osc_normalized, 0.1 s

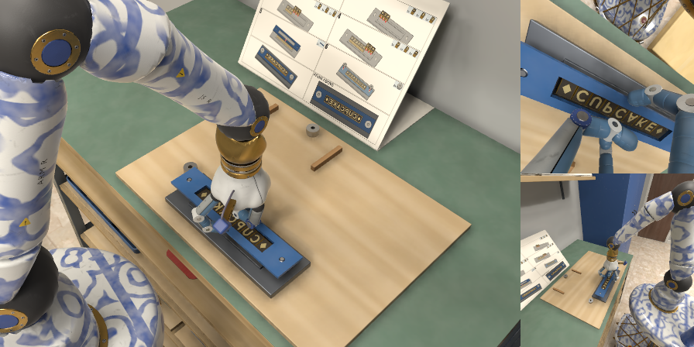R 398 25 51, -2 6 -100, -15 99 7, 50, tips 0 25 103, 32 17 132, -33 16 132. Base. Camera 103 -476 778, 39 58 -72, 82 -58 -2

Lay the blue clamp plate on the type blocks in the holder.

[0.000, 0.000, -0.009, 0.000, 0.000, 0.000, 0.52, 0.000, 0.000, 0.000, 0.000, 0.000, 0.000, 0.000, 0.000, 0.000, 0.000, 0.000, 0.000]
